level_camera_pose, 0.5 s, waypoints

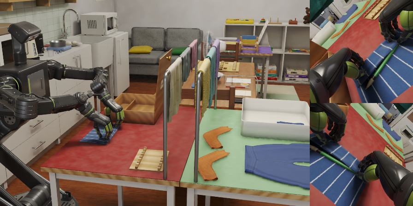R -259 722 1763, 1 100 8, 100 -1 2, 12, tips 15 34 124, 21 61 126, 4 60 125, -12 61 122, -28 63 109. L -221 719 1905, 0 100 -8, -89 3 45, 13, tips 15 -32 125, 21 -60 125, 5 -60 125, -13 -61 122, -28 -63 109. Base. Camera 1527, 0 30 95, 100 1 0
R435680691501600508600499502012t500500500i500500500m500500500r500500500l500500500 L445680726500600492411503545013t500500500i500500500m500500500r500500500l500500500 B500500500

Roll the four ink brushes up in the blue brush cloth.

R436681690503600508600497502013m500501500 L446680726500600492411504545013t499499499m499497501l500501500
